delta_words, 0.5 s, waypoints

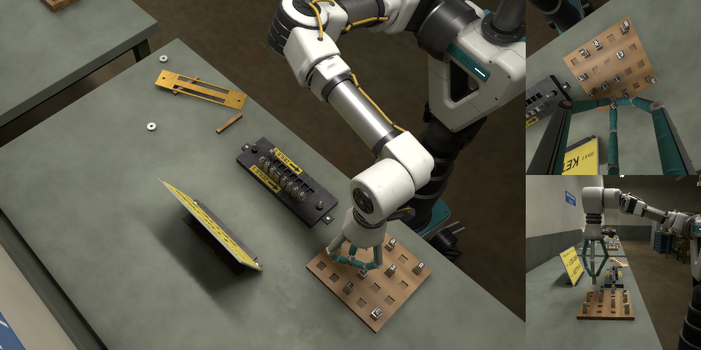R 188 970 383, 0 100 0, -28 0 -96, 11, tips 0 -13 199, 10 6 199, -11 6 200. Base. Camera 1090, 0 85 52, 100 0 0

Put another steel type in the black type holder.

R left 60 away 130 tipaway 0 close 11t500505498i493496497m507495497 B500500500
